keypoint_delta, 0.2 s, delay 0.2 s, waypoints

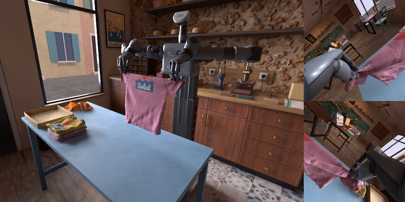R -179 123 1058, -10 98 -15, -54 -18 -83, 0, tips 16 39 125, 24 52 126, 6 51 126, -13 48 121. L 117 127 825, -11 99 -13, 69 17 71, 0, tips 16 -35 125, 24 -51 125, 6 -51 125, -13 -48 121. Base. Camera 562, 1 30 95, 100 -2 0

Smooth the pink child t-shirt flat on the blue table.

R504498505498500498499500498t506539480i498477490m500487493r500500500 L504497504500500499499500499t505461481i498523489m500511494r500500500 B394500500
